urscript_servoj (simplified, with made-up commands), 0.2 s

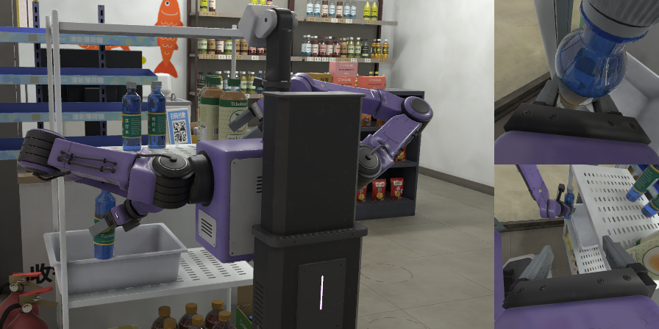R joints 142 65 80 138 105 56 -24, 348 -40 480, 36 70 -62, 93 -18 33, 94. L joints 116 60 43 138 -112 -115 -18, 470 314 213, 66 52 -54, 62 -78 0, 58. Torso joints 497. Camera -1114 626 694, 89 -42 -18, -43 -90 2
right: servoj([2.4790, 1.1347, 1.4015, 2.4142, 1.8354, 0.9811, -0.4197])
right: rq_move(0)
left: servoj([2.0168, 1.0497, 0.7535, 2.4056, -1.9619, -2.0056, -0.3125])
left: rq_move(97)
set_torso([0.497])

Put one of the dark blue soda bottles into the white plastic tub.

right: servoj([2.4792, 1.1368, 1.4016, 2.4158, 1.8352, 0.9812, -0.4198])
left: servoj([2.0427, 1.1114, 0.6776, 2.3818, -2.2822, -1.7789, -0.5333])
left: rq_move(130)
